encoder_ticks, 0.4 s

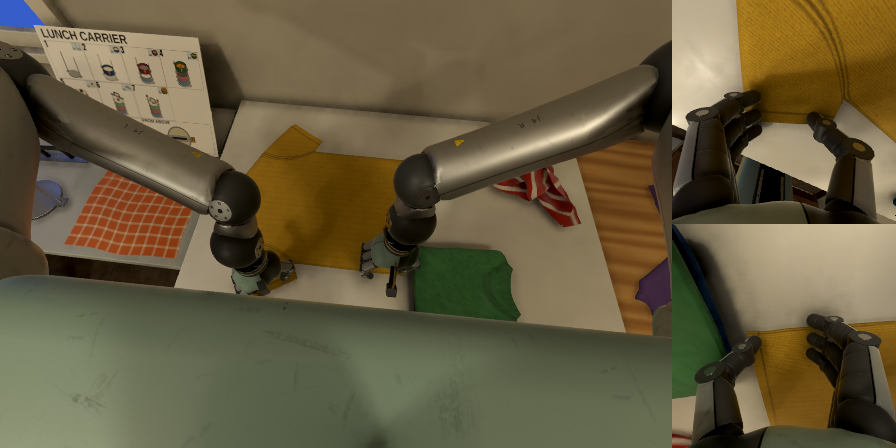R joints 90 20 -123 124 -61 -18 100, 328 -88 839, -1 1 -100, 2 100 1, 52, tips 0 -36 145, 23 34 146, 0 34 146, -23 34 147. L joints 84 36 -123 138 -67 -30 -53, 265 173 839, -1 0 -100, 51 -86 -1, 52, tips 0 36 145, 23 -34 146, 0 -34 146, -23 -34 146. Torso joints 785. Base. Head 6 64. Camera 115 6 1490, 43 4 -90, 10 -100 0
3067,2279,654,3462,1350,1849,3191,52,0,-36,145,23,34,146,0,34,146,-23,34,147,3000,2461,645,3614,1285,1710,1450,52,0,36,145,23,-34,146,0,-34,146,-23,-34,146,785,0,0,2048,2112,2779

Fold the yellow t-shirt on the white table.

3062,2272,656,3454,1352,1850,3191,37,0,-27,145,23,25,147,0,26,146,-23,26,147,2997,2463,642,3612,1286,1709,1447,39,0,29,145,23,-27,146,0,-27,146,-23,-26,146,785,0,0,2048,2112,2779
